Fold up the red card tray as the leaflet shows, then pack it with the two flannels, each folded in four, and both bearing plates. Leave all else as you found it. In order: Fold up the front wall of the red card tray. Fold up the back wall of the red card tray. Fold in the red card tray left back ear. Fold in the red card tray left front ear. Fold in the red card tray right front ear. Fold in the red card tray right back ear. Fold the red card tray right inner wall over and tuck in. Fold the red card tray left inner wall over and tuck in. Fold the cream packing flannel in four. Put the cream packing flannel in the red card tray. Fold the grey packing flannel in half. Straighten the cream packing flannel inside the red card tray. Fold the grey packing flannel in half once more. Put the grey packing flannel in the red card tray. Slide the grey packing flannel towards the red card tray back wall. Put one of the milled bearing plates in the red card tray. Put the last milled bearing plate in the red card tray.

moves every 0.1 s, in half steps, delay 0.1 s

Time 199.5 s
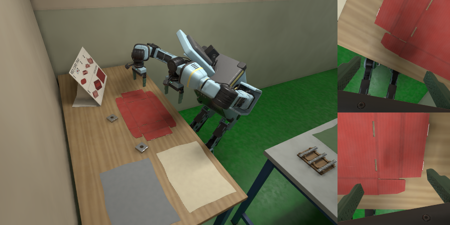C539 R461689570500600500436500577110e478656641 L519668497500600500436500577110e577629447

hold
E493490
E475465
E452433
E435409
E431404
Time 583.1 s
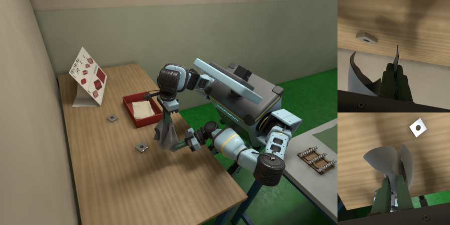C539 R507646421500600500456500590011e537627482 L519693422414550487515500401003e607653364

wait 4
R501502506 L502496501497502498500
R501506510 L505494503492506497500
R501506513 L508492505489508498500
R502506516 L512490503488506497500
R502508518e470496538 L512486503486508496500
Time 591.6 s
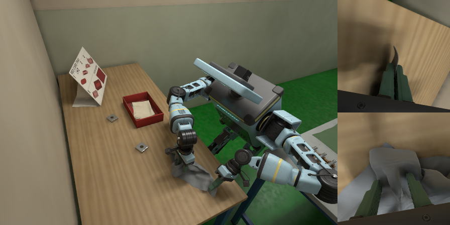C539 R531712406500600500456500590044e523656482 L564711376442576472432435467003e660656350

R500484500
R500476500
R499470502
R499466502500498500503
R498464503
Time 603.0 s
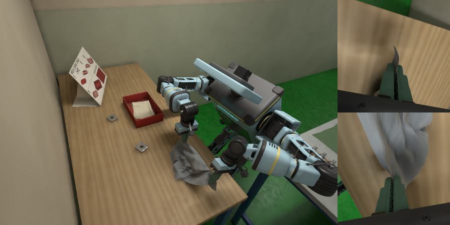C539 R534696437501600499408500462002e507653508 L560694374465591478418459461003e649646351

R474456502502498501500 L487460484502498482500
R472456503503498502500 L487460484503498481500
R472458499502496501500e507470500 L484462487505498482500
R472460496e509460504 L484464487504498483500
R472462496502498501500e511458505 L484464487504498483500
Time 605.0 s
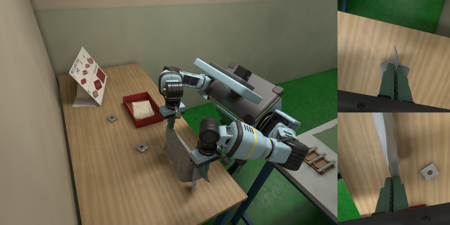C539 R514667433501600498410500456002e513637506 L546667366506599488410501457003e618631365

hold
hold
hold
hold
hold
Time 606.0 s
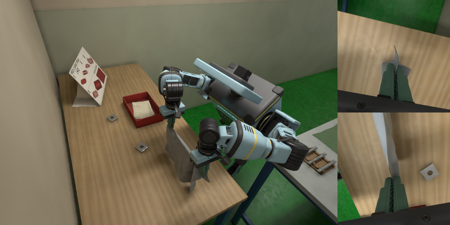C539 R514667433501600498410500456002e513637506 L546667366506599488410501457003e618631365

hold
hold
hold
hold
hold
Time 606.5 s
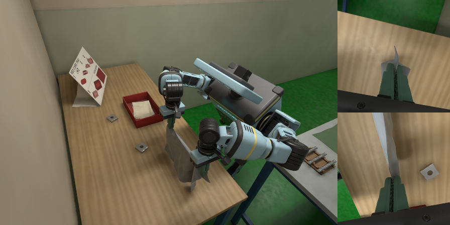C539 R514667433501600498410500456002e513637506 L546667366506599488410501457003e618631365

R491498503 L499498490
R487494498505500503500 L492492490500498500500
R482490495 L488488490
R481488492505502503500 L486488488500498500500
R479484491 L482484488501498503500
R479480488 L479482488501498503500
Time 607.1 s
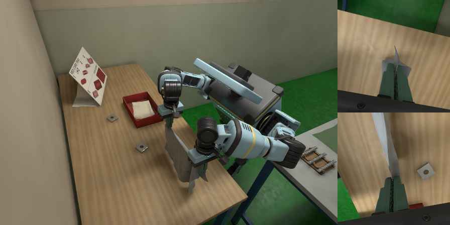C539 R511664431500600500410500456002e515635502 L543664365506599490410501456003e614630368

R477478487 L479480488
R476478486 L478478486502498501500
R476478486 L477478485
R476478486 L476478486
R476478489 L477480487499500502500
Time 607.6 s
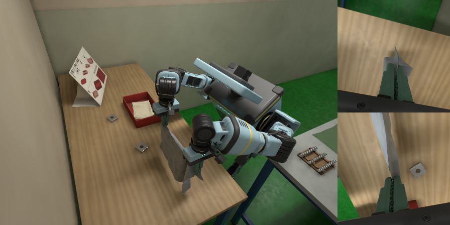C539 R505658427500600501410501456002e521632495 L537658362505600492411500455003e606628375

R476480489 L480480487502500501500
R478482490 L480482487502500501500
R479484491 L482484488
R482486495 L488486490500500500500
R488488497 L491488492
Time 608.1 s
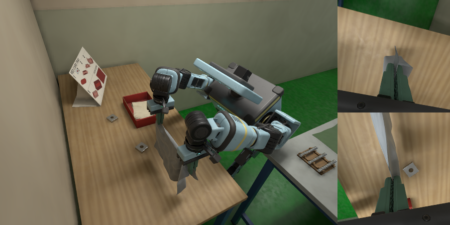C539 R499653425500600501410501456002e529630487 L531653360504600493411500455003e597628383

hold
hold
R496500502
hold
hold
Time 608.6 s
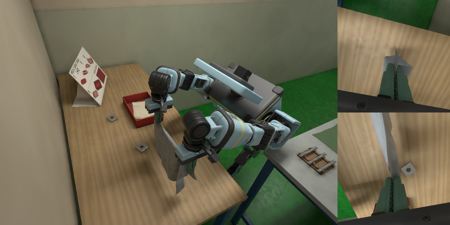C539 R498652424500600501410500456002e531630485 L530652359503600493411500455003e595628385

R499502502
E501499
E507486
E519462
E530440
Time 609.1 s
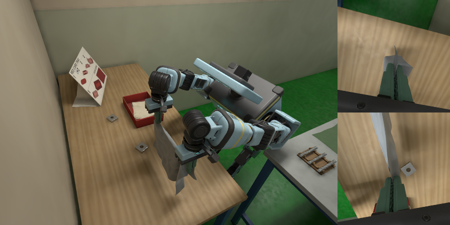C539 R498652424500600501410500456002e531630485 L530652359503600493411500455003e595628385

E533434
E525450
hold
hold
hold
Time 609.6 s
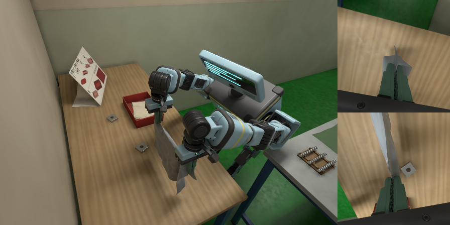C539 R498652424500600501410500456002e531630485 L530652359503600493411500455003e595628385

hold
hold
hold
hold
L500500500494498497500
L499498501490496496500
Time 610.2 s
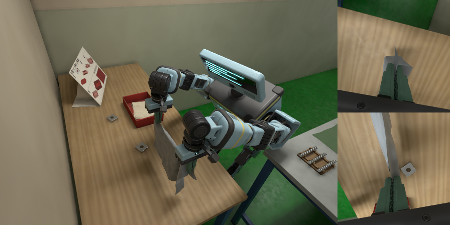C539 R498652424500600501410500456002e531630485 L530652359504600493411500455003e595628385

L499498504486494495500
R499502501501500501500 L499498504483492492500
L497498506481490491500
L497498506480488493500
L497498506477486493500
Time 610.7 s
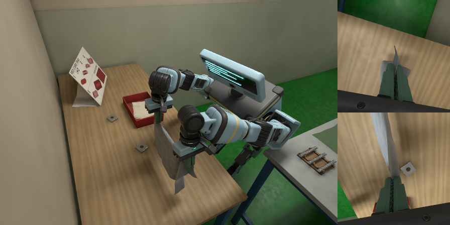C539 R498652424499600501410500456002e531630485 L530651360510598480414498450003e593627388

R500500500 L499498504476486494500
L497498503476486494500
L499498501477484496500
L499500501479484497500
L500498500479486500500
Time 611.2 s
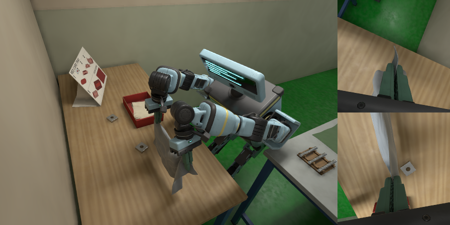C539 R498652425499600502410500456002e531630485 L529651361519590461421491439003e591626393

L501498499479486500500
L500498500482488500500
L500500500487490499500
L500500500492492500500
L501500499494494500500
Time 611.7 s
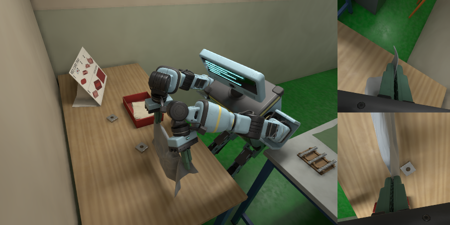C539 R498652425499600501410500456002e531630485 L529651361525582448429479432003e589626395

L501500499497498500500
hold
L500500500
hold
hold
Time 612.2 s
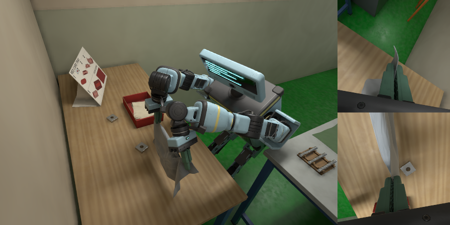C539 R498652425499600501410500456002e531630485 L529651361526581447430478432003e589626395

hold
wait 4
R497508497 L496510499499498501500
R493518496 L493522496500496503500
R493524496 L491528495500496503500
R494526497499500499500 L493528496500498503500
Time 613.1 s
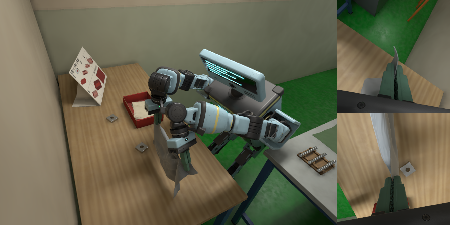C539 R497654424499600502410500456002e530631485 L528653361526581447432477431003e589627395

R496526496 L494530497500496503500
R496528499 L496532499500496503500
R499530499497500500500 L497534500500496503500
R500530500 L499536501502496504500
R503532503e478508521 L505538507502496504500
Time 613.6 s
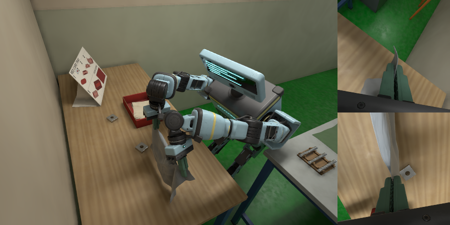C539 R496661423499600500410500456002e524635489 L527662360526582448435475429003e589631392

R506534505 L512538508500496503500
R510536509 L516538512500496503500e524498473
R515536513 L521538516502498504500e524494470
R519536515 L524536519
R521532516501500499500 L525534520
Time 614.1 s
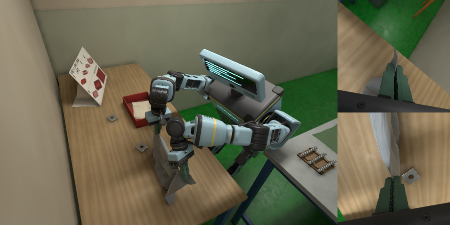C539 R498672426499600500410499456002e516640498 L531673363524583450438474426003e595631383

R524530519 L529532521503502500500
R525530520 L532532524504502498500
R529528521 L535530526504504498500
R531528522 L538530526504504498500
R532526524 L537530525505506497500
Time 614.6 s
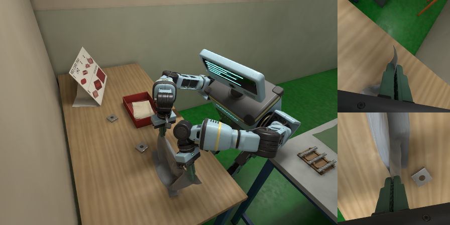C539 R505680430499600500410500456002e511643504 L539681369523584451436475427003e601631377

R534526525 L535532526508506497500
R532528524 L535534526510508498500
R530528524 L535534524510510498500
R531526522e490506523 L535534524513512498500e527504479
R531528522 L535532524514512499500
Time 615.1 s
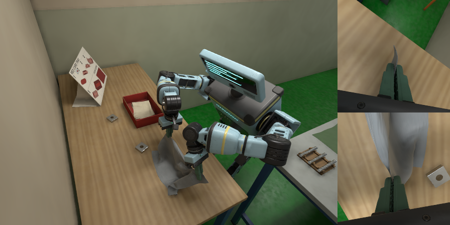C539 R514687437499600500410499456002e507647511 L549690376522587455430482431003e608633370

R529528521 L535530524516512501500
R529528521 L534530522517514499500
R528526520 L528526520514514499500
R528526520 L526524518513512501500
R528524520 L525522517513510501500
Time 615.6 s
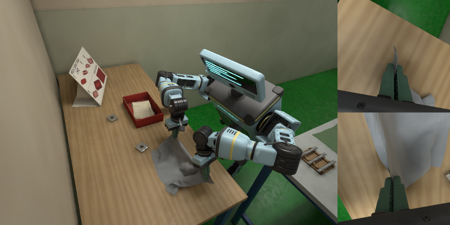C539 R523695443499600500410499456002e505650516 L559699382516593466421491440003e617637363

R528524520 L525520514514508502500
R526522518 L521516513513508504500
R526520518e496502510 L521514513511508502500
R525518517 L519514512511508502500
R523518516 L518514510511508502500
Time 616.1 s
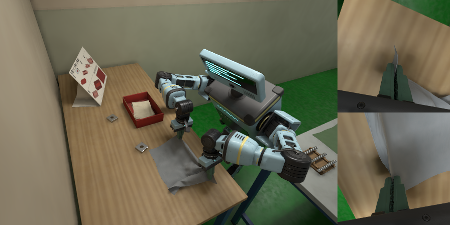C539 R530702448499600500410499456002e504652519 L565704386512596476416496445003e624641358

R522518514 L516512509511508502500
R521516513 L513510509509506502500
R521514513 L512508508509506502500
R519512512 L512506505509506502500
R518510510 L510506504509504502500
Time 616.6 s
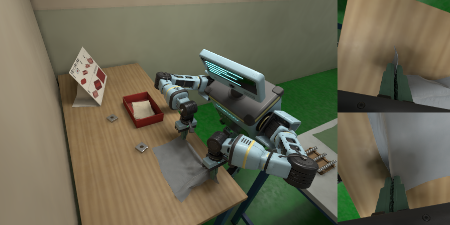C539 R536706451499600500410499456002e503654520 L568707388508598483413499450003e629643356

R515510511 L507506504506504503500
R507506507
L501500501
R500500500
hold
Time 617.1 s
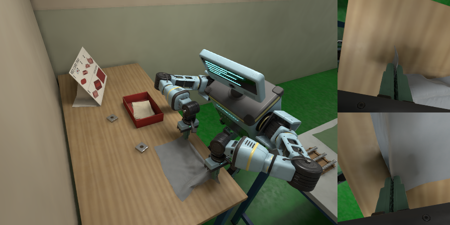C539 R539708453499600500410500456002e503655520 L570708389506599487412500453003e632645355

hold
E499502
E491518
E479542
E469563
E468565
E477546
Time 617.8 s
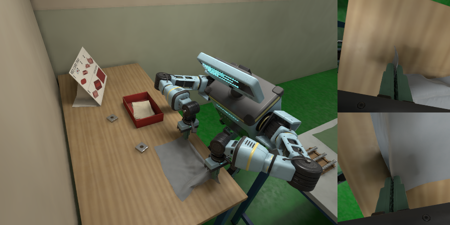C539 R539708453499600500410500456002e503655520 L570708389506599487412500453003e632645355

hold
hold
hold
hold
hold
hold
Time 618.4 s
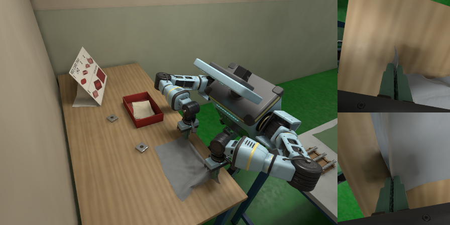C539 R539708453499600500410500456002e503655520 L570708389506599487412500453003e632645355

R500506500 L500504500503500502500
R498512499499500497500 L500508500505500503500
R498514499 L498510499506502502500e507504497
R496514499 L497510498506502502500e506500499
R494514498 L497510498505502503500e507506497
R492512497 L497512498505502503500
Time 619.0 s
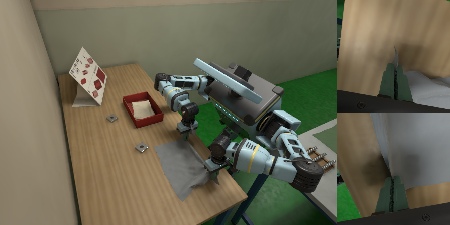C539 R538710453501600500410501456002e503657520 L570710389505600491411500454003e633646354

R489512495 L493514496506502502500
R487512494 L489514495508502503500
R487512494 L487514494507502504500
R487512494 L487514491505502503500
R487510494 L486512493503502502500
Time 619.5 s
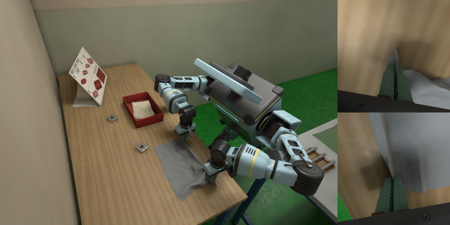C539 R535714451501600500410501456002e502659520 L567713388501600497411500455003e634649353

R489508495 L486510493503502502500
R489508495 L486508493
R489510495 L488506492502500501500
L493504496
hold
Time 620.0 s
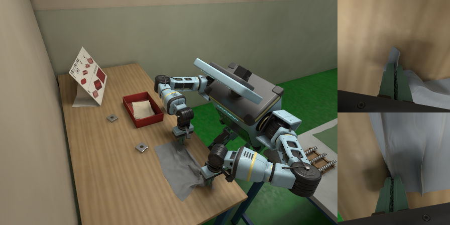C539 R532716450501600500410501456002e502661520 L563716386500600500410500456003e633651353

hold
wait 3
L500502500
hold
hold
L500502500
